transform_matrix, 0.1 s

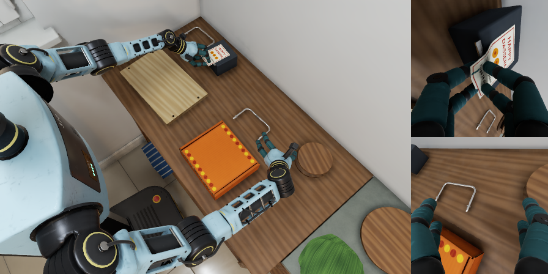R 647 -136 922, 50 57 -65, 50 -80 -32, 112, tips 19 -66 131, 19 66 131, -19 66 131, -19 -66 131. L 655 384 879, 67 -23 -70, 67 -22 71, 3, tips 19 12 130, 19 -7 130, -19 -9 131, -19 10 131. Base. Camera 268 -349 1854, 18 38 -91, 86 -51 -4
right matrix: 0.702 0.502 0.505 0.647 0.163 -0.803 0.573 -0.136 0.693 -0.320 -0.646 0.922; gripper: 0.112; thumb: 0.019 -0.066 0.131; index: 0.019 0.066 0.131; middle: -0.019 0.066 0.131; ring: -0.019 -0.066 0.131
left matrix: 0.320 0.669 0.671 0.655 0.947 -0.223 -0.229 0.384 -0.003 0.709 -0.705 0.879; gripper: 0.003; thumb: 0.019 0.012 0.130; index: 0.019 -0.007 0.130; middle: -0.019 -0.009 0.131; ring: -0.019 0.010 0.131
base: 0.000 0.000 0.000

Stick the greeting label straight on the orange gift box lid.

right matrix: 0.702 0.502 0.505 0.647 0.162 -0.803 0.573 -0.136 0.693 -0.321 -0.645 0.922
left matrix: 0.320 0.670 0.670 0.655 0.948 -0.224 -0.228 0.384 -0.003 0.708 -0.707 0.878; gripper: 0.000; thumb: 0.019 0.005 0.128; index: 0.019 0.003 0.126; middle: -0.019 0.004 0.125; ring: -0.019 -0.004 0.125
